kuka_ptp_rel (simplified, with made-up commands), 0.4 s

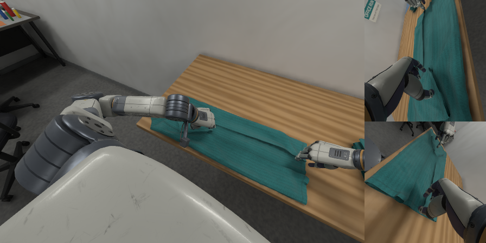R joints 49 50 -52 93 95 -70 -73, 541 -207 46, 21 3 -98, -14 99 0, 16, tips 15 25 124, 15 69 125, 7 44 71, -10 41 63, -22 40 57. L joints 24 59 -45 139 33 -70 11, 419 186 54, 25 22 -94, -66 75 1, 38, tips 15 -10 124, 15 -84 125, 6 -44 74, -10 -40 66, -22 -39 60. Torso joints 658. Base. Head 39 54. Camera 107 46 559, 46 37 -81, 63 -78 0

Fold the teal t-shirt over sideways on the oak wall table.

R: PTP_REL {A1 0.26, A2 1.66, A3 0.85, A4 2.03, A5 0.92, A6 -0.86, A7 0.99}
R: GRIP(17.0)
R: SET_middle({middle_x 0.0, middle_y 0.0, middle_z 2.3})
R: SET_ring({ring_x 0.1, ring_y -0.1, ring_z 2.7})
R: SET_little({little_x -0.4, little_y -0.3, little_z 1.4})
L: PTP_REL {A1 2.46, A2 1.43, A3 1.58, A4 -0.90, A5 8.71, A6 1.58, A7 -3.16}
L: GRIP(38.3)
